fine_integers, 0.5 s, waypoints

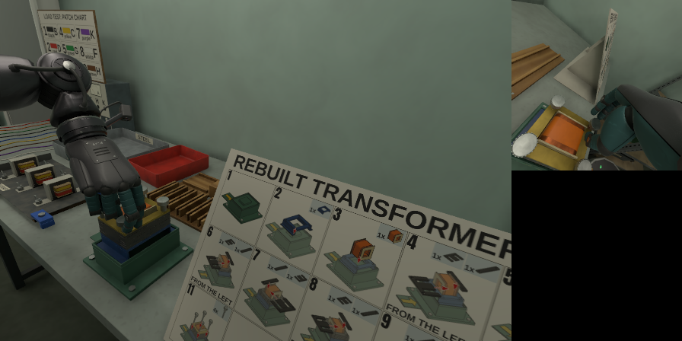R 661 -148 132, 0 0 -100, -11 -99 0, 31, tips 14 24 122, 23 71 123, 6 71 123, -9 31 77, -18 32 68. Base. Camera 463 -506 402, 79 45 -42, 53 -84 8
66138,-14847,13237,-31350,1677,57,3140,1410,2432,12223,2349,7062,12289,616,7083,12284,-889,3079,7724,-1772,3155,6843,0,0,0

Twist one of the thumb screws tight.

65806,-14823,13633,-29051,-11768,10,3049,1552,2525,12212,2359,7039,12280,603,7036,12283,-889,3079,7824,-1771,3255,7043,13,-1,0
